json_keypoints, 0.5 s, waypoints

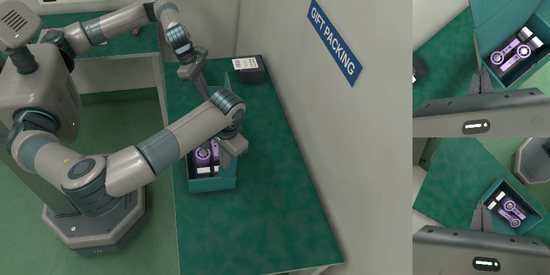R 658 -358 212, 4 2 -100, -52 86 0, 2. L 645 -19 166, 37 -22 -90, -52 -85 0, 2. Base. Camera 542 -828 977, 7 60 -80, 99 -12 0
{"right": {"points": [652.9, -360.1, 332.2, 663.2, -366.9, 212.3, 651.9, -348.2, 212.3]}, "left": {"points": [601.2, 7.2, 274.4, 639.3, -28.7, 165.8, 650.9, -9.8, 165.9]}, "base": [0.0, 0.0, 0.000]}

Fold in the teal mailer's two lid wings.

{"right": {"points": [646.2, -329.2, 332.0, 649.7, -339.8, 212.1, 649.9, -319.6, 212.0]}, "left": {"points": [582.6, -57.6, 274.8, 633.5, -67.5, 166.1, 633.6, -47.4, 166.2]}, "base": [0.1, -0.1, 0.000]}
